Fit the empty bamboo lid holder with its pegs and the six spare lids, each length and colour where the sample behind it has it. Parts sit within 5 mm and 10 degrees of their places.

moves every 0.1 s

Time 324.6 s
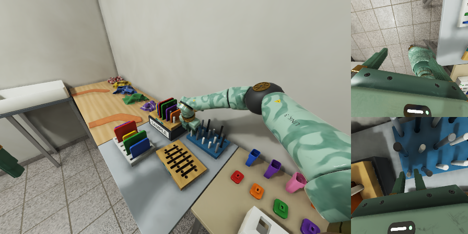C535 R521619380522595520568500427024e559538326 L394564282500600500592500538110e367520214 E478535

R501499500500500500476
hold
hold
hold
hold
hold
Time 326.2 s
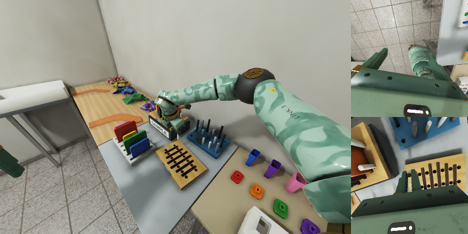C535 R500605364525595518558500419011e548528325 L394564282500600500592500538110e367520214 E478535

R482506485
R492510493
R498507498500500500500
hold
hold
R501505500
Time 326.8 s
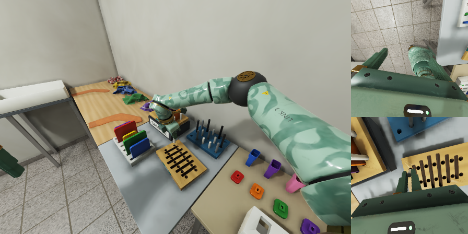C535 R495608360525596516556500417011e544530325 L394564282500600500592500538110e367520214 E478535

R501510500499500499500
R500512500
R499511500
R500511500
R501512500
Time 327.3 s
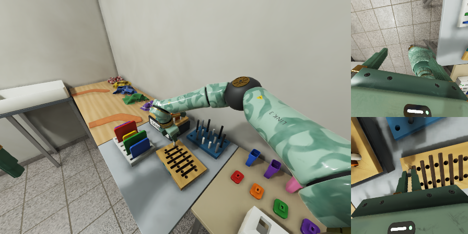C535 R495614360526595515556498417011e543534326 L394564282500600500592500538110e367520214 E478535

R500512500
R500513499
R501514499
R501515499
hold
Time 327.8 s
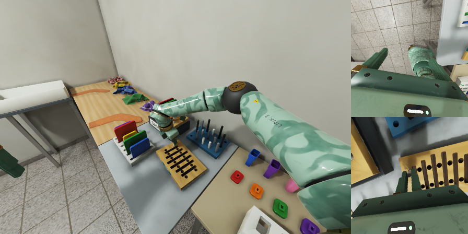C535 R495619360526595516556499417011e541537326 L394564282500600500592500538110e367520215 E478535

hold
hold
R502504500
R502500500499500500510
R501499500499500500507
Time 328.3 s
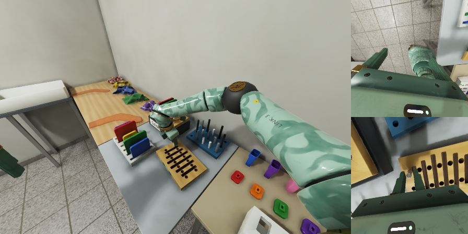C536 R495619360526595516556498417021e542537326 L394564282500600500592500538110e367520214 E478535

hold
R500498499
hold
hold
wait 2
R500492499
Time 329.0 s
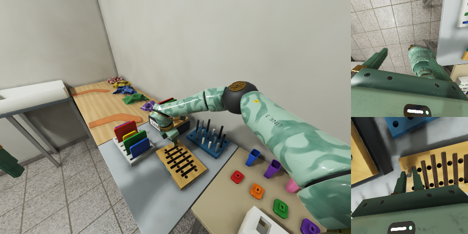C535 R495618360526595515556498417018e542537326 L394564282500600500592500538110e367520214 E478535

R501485500
R502478500500499501500
R505475500500497500500
R515471502500496500500
R527471503500495500500
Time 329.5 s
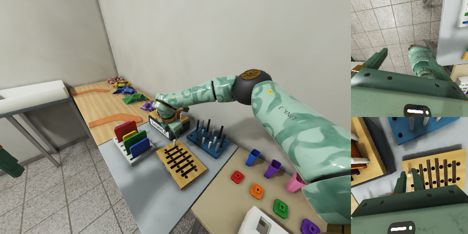C535 R500606361524596517559499420018e547529325 L394564282500600500592500538110e367520214 E478535

R539476504500495500500
R546483505500495500506
R549489506500496500500
R549493506500496500500
R546497505500497500500
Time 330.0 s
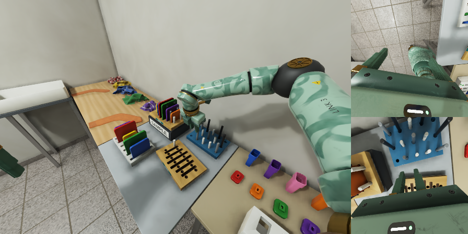C535 R523599363522596519566500425024e570522322 L394564282500600500592500538110e367520214 E478535

R542499504500497500500
R532499503e529507493
R521499502500499499500e519507495
R510500501
hold
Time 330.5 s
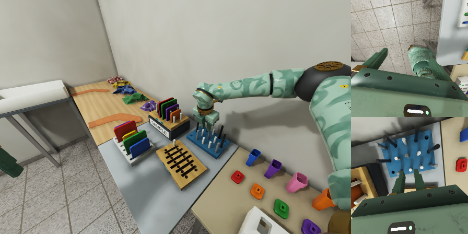C536 R536598364522596520568500427024e583524318 L394564282500600500592500538110e367519214 E478535

hold
hold
R500507500
R500516500
R500526500
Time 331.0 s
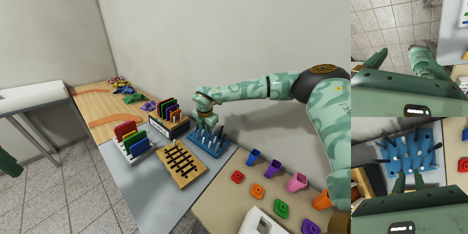C535 R536603365522596520568500427024e582525319 L394564282500600500592500538110e367519214 E478535

R500533499
R500532499
R500526499
R500520499
R500516499
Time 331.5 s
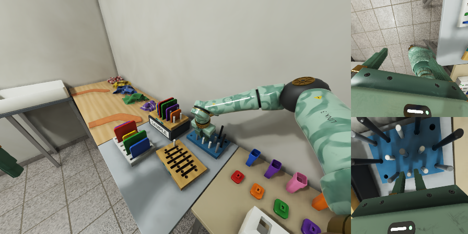C535 R535617365522596520568499427024e580533321 L394564282500600500592500538110e367519214 E478535

R500509499
hold
hold
R500499500501500500476
hold
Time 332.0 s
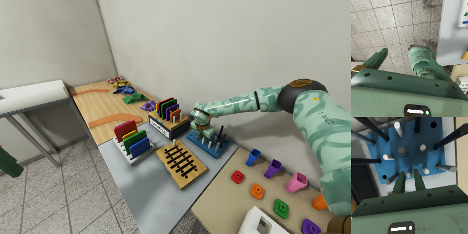C535 R535619365522595520568500427011e579534322 L394564282500600500592500538110e367519214 E478535

hold
hold
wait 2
R500492500
R500484500
R499476499
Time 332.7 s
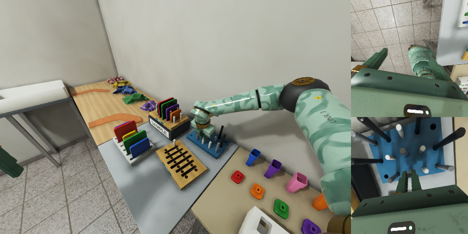C536 R535616365522595521568500427011e580532321 L394564282500600500592500538110e367519214 E478535

R496472498499502500500
R484469495499504500500
R470470491500505500500
R459478487500505500500
R452488485500504500500
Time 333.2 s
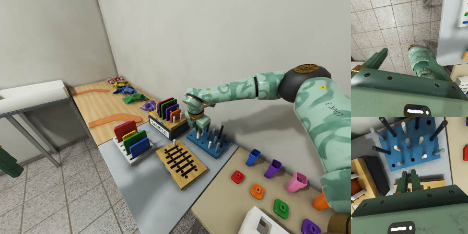C535 R524601361523596519563500422011e573525322 L394564282500600500592500538110e367519214 E478535

R450498485500503500500
R452505485500503500500
R459514487500504500500
R468521489500505501500
R482522494500503501500
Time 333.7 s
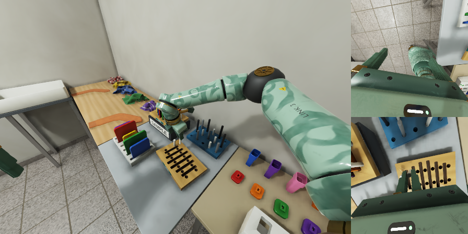C535 R501606354525595517557499418011e552528325 L394564282500600500592500538110e367519214 E478535

R494518498
R500510500
hold
hold
R501499499
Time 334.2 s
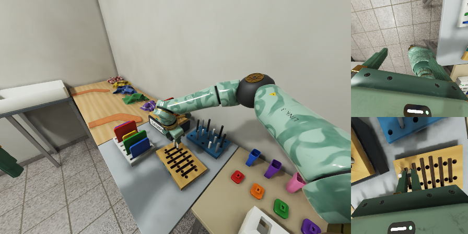C535 R500611354525596516557500418011e550532326 L394564282500600500592500538110e367519214 E478535

hold
R501500500
R500504499
R499508499
R499511499500500499500
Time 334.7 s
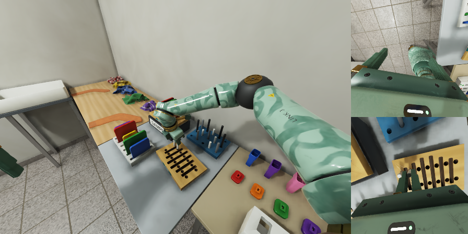C535 R499613354525595517557499418011e550533326 L394564282500600500592500538110e367519214 E478535

R500512499
R500512499
R501512499
R501514499
R501514499
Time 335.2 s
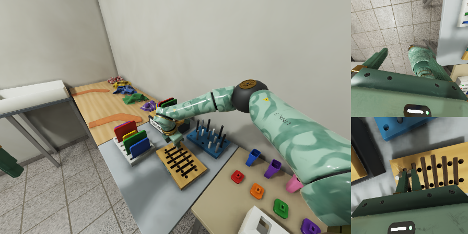C535 R499618354526595517556499417011e548536327 L394564282500600500592500538110e367520215 E478535

R501510499
hold
hold
R501504500
R501500500499500501510
R501499500499500501507
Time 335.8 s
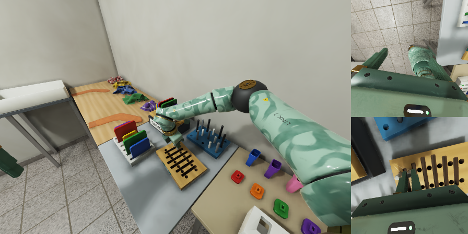C535 R499618354526595517557499418011e548536327 L394564282500600500592500538110e367520214 E478535

hold
R500498499
hold
hold
hold
R500492499
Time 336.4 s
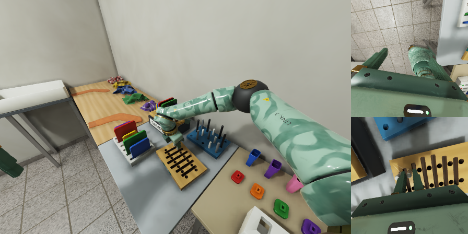C535 R499618354525595516557499418018e549536326 L394564282500600500592500538110e367519214 E478535

R501484500
R502477500500499500500
R506473500500498500500
R518471501500496500500
R531471502500495500500
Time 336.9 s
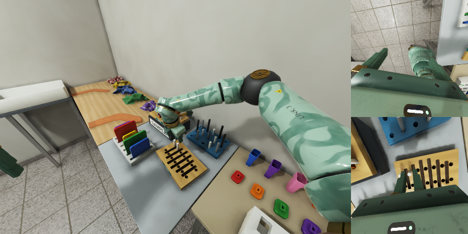C535 R501608354524595517559500419018e554528325 L394564282500600500592500538110e367519214 E478535

R542477503500495500500
R549484504500495500506
R552491504500496500500
R552494503500497500500
R549497503500497499500
